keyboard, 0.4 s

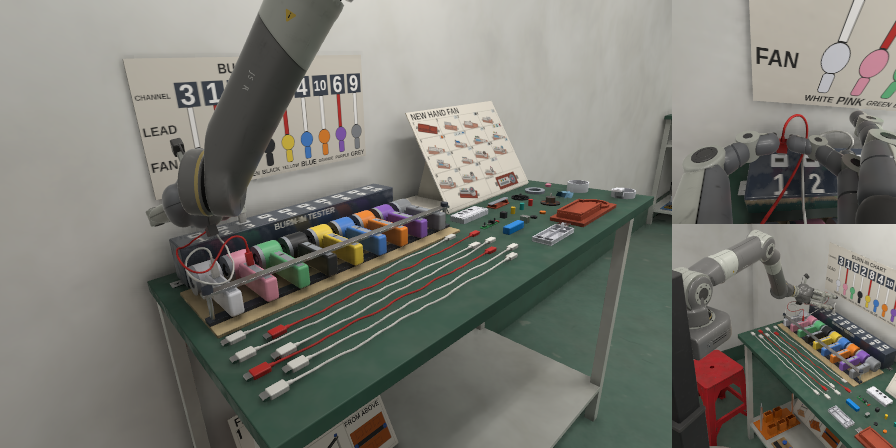R -302 200 728, -48 34 81, 84 -9 54, 8, tips 0 -18 158, 30 94 176, 0 13 160, -30 94 176. Base. Camera 341, -2 33 94, 100 7 0

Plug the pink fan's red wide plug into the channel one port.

> f4 x8 thumb 0 -1 1 middle 0 1 1
